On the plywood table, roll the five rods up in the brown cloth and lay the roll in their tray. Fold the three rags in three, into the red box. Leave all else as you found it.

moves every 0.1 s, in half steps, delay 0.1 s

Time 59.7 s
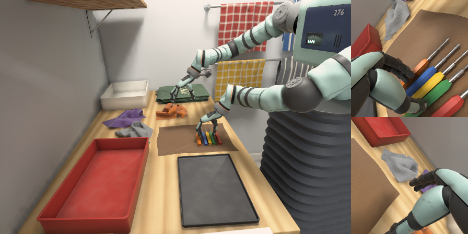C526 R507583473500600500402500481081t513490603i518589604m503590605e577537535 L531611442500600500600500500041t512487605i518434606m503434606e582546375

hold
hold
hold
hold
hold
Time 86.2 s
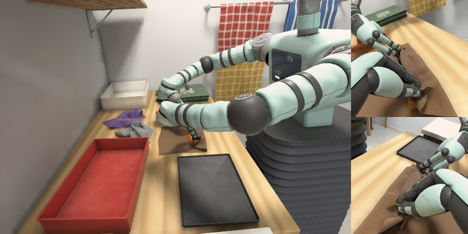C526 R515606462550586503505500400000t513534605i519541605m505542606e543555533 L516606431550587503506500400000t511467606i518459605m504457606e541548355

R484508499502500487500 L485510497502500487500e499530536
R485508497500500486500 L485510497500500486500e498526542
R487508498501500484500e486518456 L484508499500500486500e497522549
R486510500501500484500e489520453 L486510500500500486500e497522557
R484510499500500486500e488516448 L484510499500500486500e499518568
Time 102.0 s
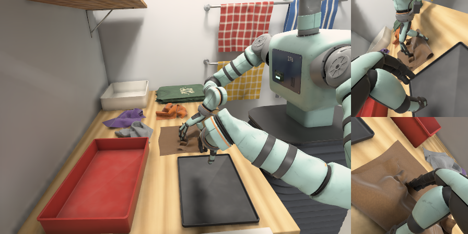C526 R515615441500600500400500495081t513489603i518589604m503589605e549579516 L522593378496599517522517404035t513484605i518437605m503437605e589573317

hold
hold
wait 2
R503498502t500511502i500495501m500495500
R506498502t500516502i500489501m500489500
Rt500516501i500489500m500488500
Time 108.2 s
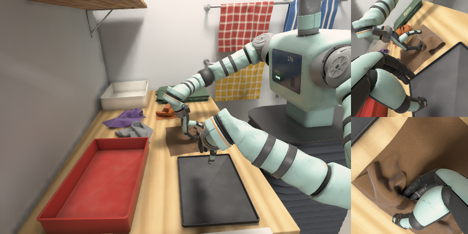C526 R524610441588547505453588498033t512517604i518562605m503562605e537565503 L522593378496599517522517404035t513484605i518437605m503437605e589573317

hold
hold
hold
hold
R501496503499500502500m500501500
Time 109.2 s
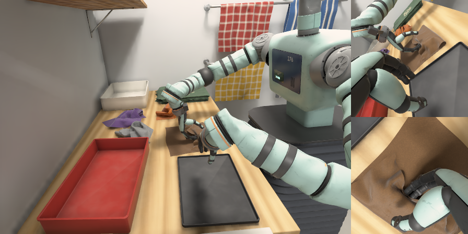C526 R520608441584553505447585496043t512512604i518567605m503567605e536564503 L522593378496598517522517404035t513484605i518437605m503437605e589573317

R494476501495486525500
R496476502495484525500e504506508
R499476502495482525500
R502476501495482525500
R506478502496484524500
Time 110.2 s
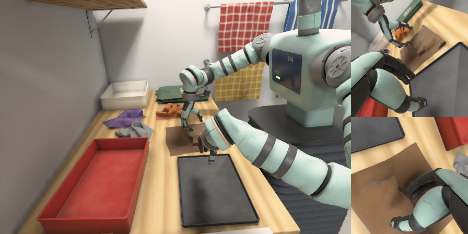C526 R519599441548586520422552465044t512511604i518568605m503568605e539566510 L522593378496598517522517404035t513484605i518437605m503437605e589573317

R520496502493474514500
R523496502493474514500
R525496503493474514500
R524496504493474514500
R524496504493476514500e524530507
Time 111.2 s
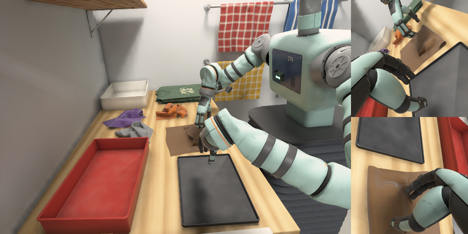C526 R529598442511597520440523423044t512511604i518568605m503568605e551582516 L522593378496598517522517404035t513484605i518437605m503437605e589573317

R522496503493474514500
R524496504493476514500
R524498504493476514500
R522500503493474514500
R520502502493474514500e537524513
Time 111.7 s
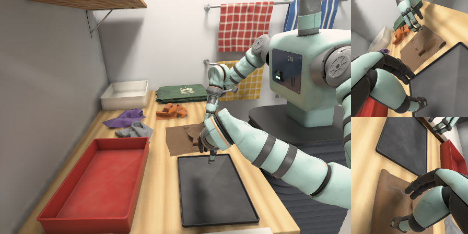C526 R535598442493599514458509410044t512511604i518568605m503568605e559587520 L522593378496598517522517404035t513484605i518437605m503437605e589573317

R519502504493474514500e539524515
R517504504493474514500
R518512503495474511500
R518518503499472509500
R515520503500470510500
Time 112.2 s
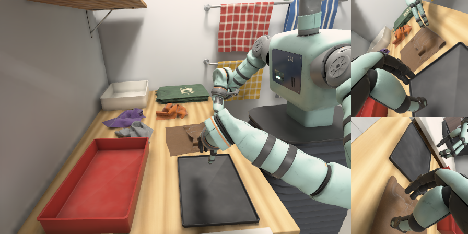C526 R539600442477597503482499402045t512511604i518568605m503568605e569592525 L522593378496598517522517404035t513484605i518437605m503437605e589573317

R512524504500472510500
R512524504500472510500
R509524504500472510500
R508530503500478507500
R506536502499486504500e528512502
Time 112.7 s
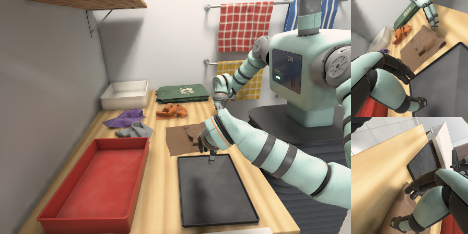C526 R542607443468595496510499401045t512511604i518568605m503568605e574593530 L522593378496599517522517404035t513484605i518437605m503437605e589573317

R503532502501492503500
R502522501
R500512500
hold
hold
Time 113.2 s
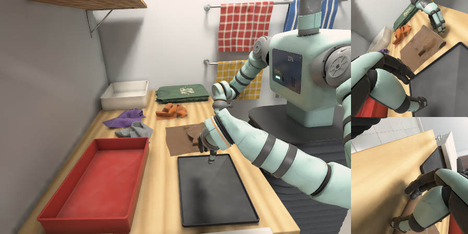C526 R542615443466594494518500402045t512511604i518568605m503568605e579595530 L522593378496599517522517404035t513484605i518437605m503437605e589573318

hold
R502486501499502497500
R500476500500504493500
R498468499502504490500
R496464499503506485500
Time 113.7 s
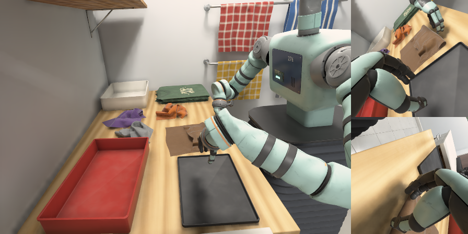C526 R542613443469595494516499401045t512511604i518568605m503568605e577594530 L522593379496599517522517404035t513484605i518437605m503437605e589573318

R488464499503506482500
R478468500504504481500
R468478500503502482500e457478488
R464488499501500484500
R462492498501500484500
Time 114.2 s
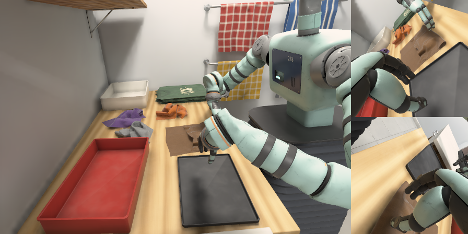C526 R537605442484599498512500401045t512511604i518568605m503568605e564588528 L522593378496599517522517404035t513484605i518437605m503437605e589573318

R461494500500500486500
R464500499500500486500
R468504500502500487500
R481508499
R496512499
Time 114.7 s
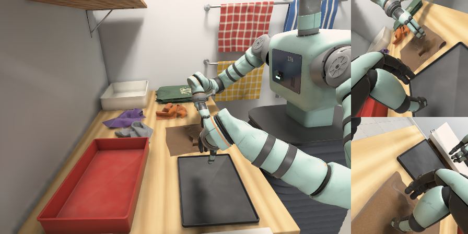C526 R527605442499600500512500401045t512511604i518568605m503568605e556583525 L522593378496599517522517404035t513484605i518437605m503437605e589573317

R502508501
R503500502
hold
hold
R502498501
R502500501
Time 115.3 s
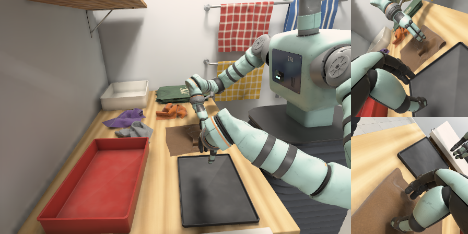C526 R526607442500600500512500401045t512511604i518568605m503568605e557583524 L522593378496599517522517404035t513484605i518437605m503437605e589573317

R502500501
R502502501
R502504501
R502506501
R502506501
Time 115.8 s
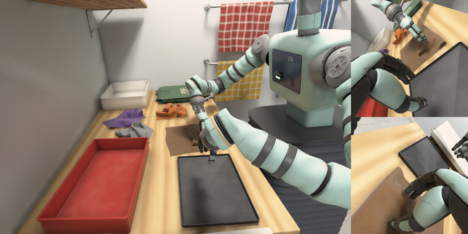C526 R526608442500600500512500401045t512511604i518568605m503568605e557584524 L522593378496599517522517404035t513484605i518437605m503437605e589573317

R502504501500502500500
R502504501
R502506501
R502506501
R502504501
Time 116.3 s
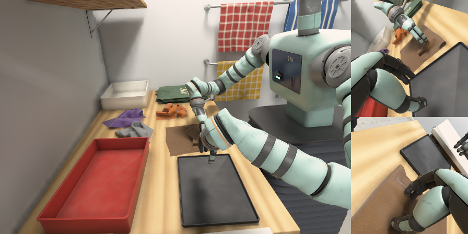C526 R526611442500600500511500401045t512511604i518568605m503568605e558585524 L522593378496599517522517404035t513484605i518437605m503437605e589573317

R503504502
R503504502
R502502501
Re502506494
hold
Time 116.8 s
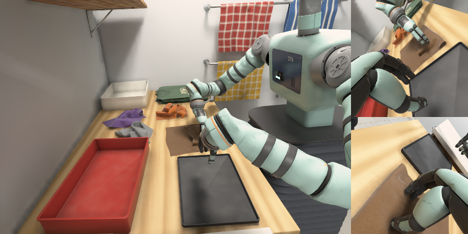C526 R526612442500600500511500401045t512511604i518568605m503568605e559586524 L522593378496599517522517404035t513484605i518437605m503437605e589573317

hold
Ri499500500
Rt501500500
hold
Ri500499500
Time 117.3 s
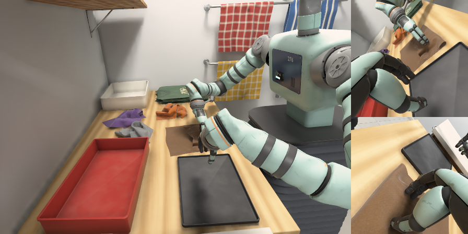C526 R526612442500600500512500401045t512511604i517568605m503568605e559586523 L522593378496599517522517404035t513484605i518437605m503437605e589573317

R506500502
R510500502
R512500504t500501500
R515498503
R518498503
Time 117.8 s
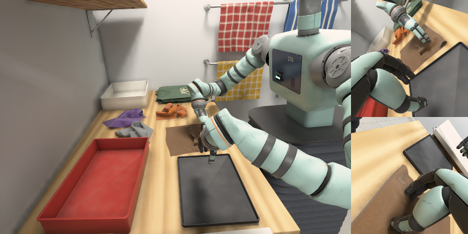C526 R528612442500600500511500401044t513511604i517567605m503568605e560587524 L522593378496599517522517404035t513484605i518437605m503437605e589573317

R518498503
R517498504
R517498504
R518498503i500501500
R518498503
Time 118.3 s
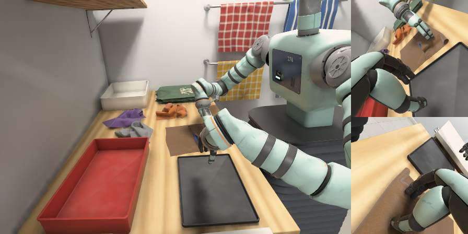C526 R533612442500600500511500401044t513511604i517567605m503568605e562587526 L522593378496599517522517404035t513484605i518437605m503437605e589573317

R516498501
R516498501
R517498504
R517498504
R513498502
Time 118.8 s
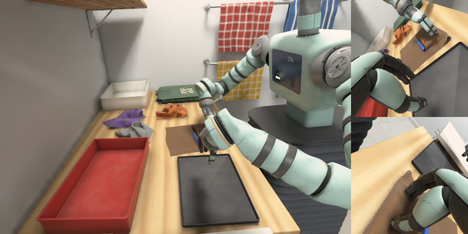C526 R537612443500600500511500401044t513511604i517568605m503568605e564588528 L522593378496599517522517404035t513484605i518437605m503437605e589573317

R509498501
hold
hold
hold
hold
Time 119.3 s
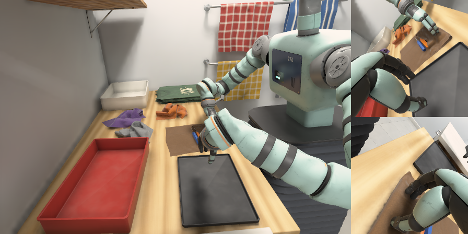C526 R538612443500600500511500401044t513511604i517568605m503568605e565588528 L522593378496599517522517404035t513484605i518437605m503437605e589573317

hold
hold
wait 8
Rm501499499
hold
hold
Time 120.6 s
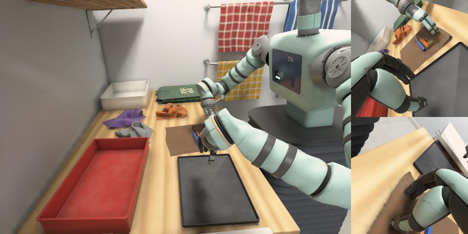C526 R538612443500600500511500401044t513511604i517568605m503568605e565588528 L522593378496599517522517404035t513484605i518437605m503437605e589573317

Rm500501500
Rm499501501
R499498502e502504494
R494498501
R493498500
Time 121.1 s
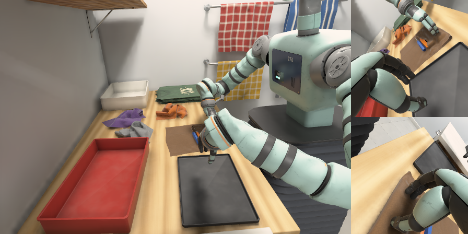C526 R538612443500600500512500401044t513511604i517568605m503568605e565589528 L522593378496599517522517404035t513484605i518437605m503437605e589573317

R491498499
R490498500t500499500
R490498500
R490500500
R490500500
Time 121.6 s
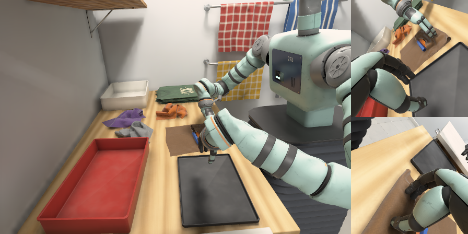C526 R535612443500600500511500401044t513511604i517568605m503568605e563588527 L522593378496599517522517404035t513484605i518437605m503437605e589573317

R490500500i500499500
R490500500
R493500500
R497500501i501500500
hold
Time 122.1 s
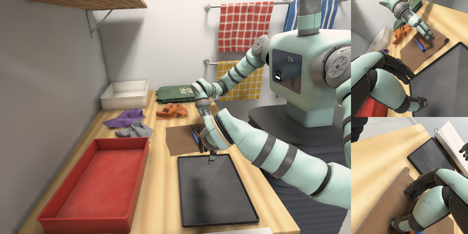C526 R532612442500600500511500401044t513511604i517567605m503568605e562587526 L522593378496599517522517404035t513484605i518437605m503437605e589573317

Rm501500500
hold
Ri499500500
hold
hold
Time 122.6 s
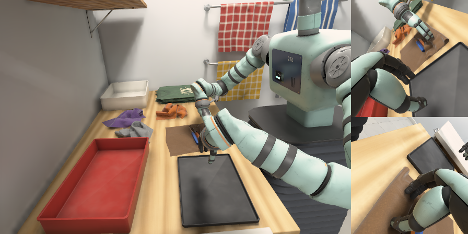C526 R532612442500600500511500401044t513511604i518568605m504568605e562587526 L522593378496599517522517404035t513484605i518437605m503437605e589573317

Rm499500500
hold
R499498502
R494494501
R490494500
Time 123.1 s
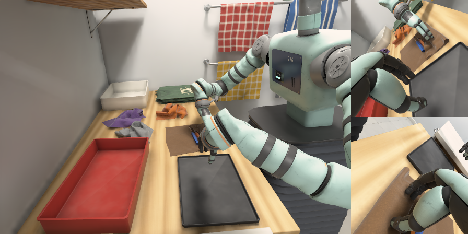C526 R532612442500600500511500401044t513511604i517568605m503568605e562587526 L522593378496599517522517404035t513484605i518437605m503437605e589573317

R487496498
R484496499
R484498499
R484498499500500500500
R483496500
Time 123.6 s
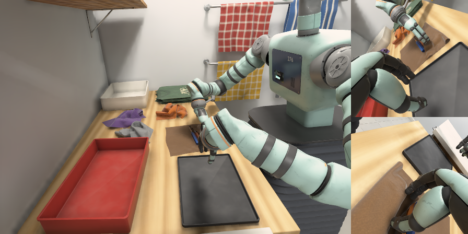C526 R527612442500600500512500401044t513511604i517568605m503568605e559586524 L522593378496599517522517404035t513484605i518437605m503437605e589573317

R484496499
R484498499
R484496499
R484496499e493500485
R484498499
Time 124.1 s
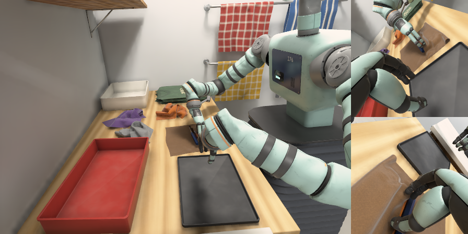C526 R522612441500600500512500401044t513511604i517568605m503568605e557585522 L522593378496599517522517404035t513484605i518437605m503437605e589573317

R481498499
R481496499
R484494499
R488492499
R491486499
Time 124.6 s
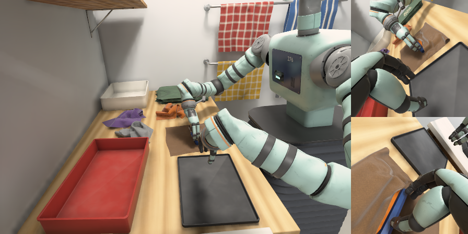C526 R517611440500600500511500401044t513511604i517568605m503568605e554584519 L522593378496599517522517404035t513484605i518437605m503437605e589573317

R490482500
R490482500
R493486500
R496490499
R497492501
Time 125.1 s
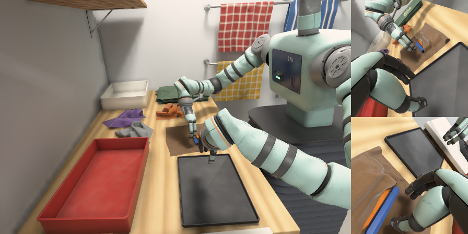C526 R514608440500600500511500401044t513511604i517568605m503568605e552581518 L522593378496599517522517404035t513484605i518437605m503437605e589573317

hold
hold
R509498504t500502500i500498500m500499500
R518498505t500505500i500495500m500495500
R527496507
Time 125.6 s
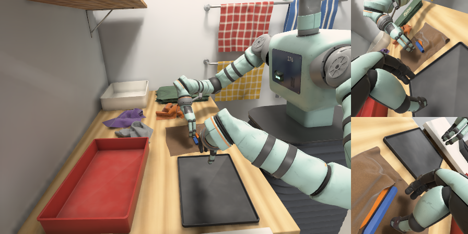C526 R514607440500600500511500401044t513511604i517567605m503568605e551581519 L522593378496599517522517404035t513484605i518437605m503437605e589573317

R531494507t500505500i500496500m500496500
R534496507t500504500m500499500
R534496507t500501500m500499500
R531496507500498500500t500502500i500498500e513510509
R531496507t500506499i500496500m500497500e514510507
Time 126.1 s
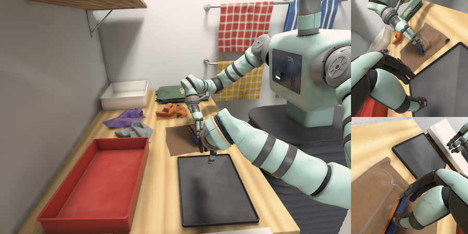C526 R522607441500600500511500401033t513517604i517562605m503563605e555582523 L522593378496598517522517404035t513484605i518437605m503437605e589573317

R533496506t499500500i501500500m500499500
R533500506t500498500
R525512505i500502500
R514520505
R506520502
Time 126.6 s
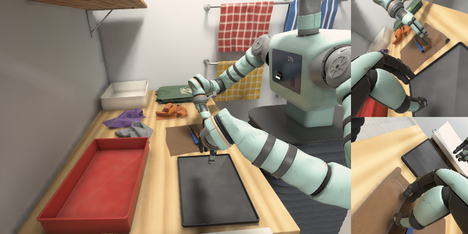C526 R530608443500600500512500401031t513517604i518561605m503561605e559585526 L522593378496599517522517404035t513484605i518437605m503437605e589573317

R503514499
R502506501
hold
hold
hold
hold
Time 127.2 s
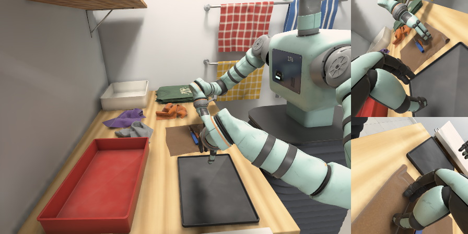C526 R530612443500600500512500401032t513517604i518561605m503561605e561587526 L522593378496599517522517404035t513484605i518437605m503437605e589573317

R502500501
hold
R502500501
R502502501
hold
hold
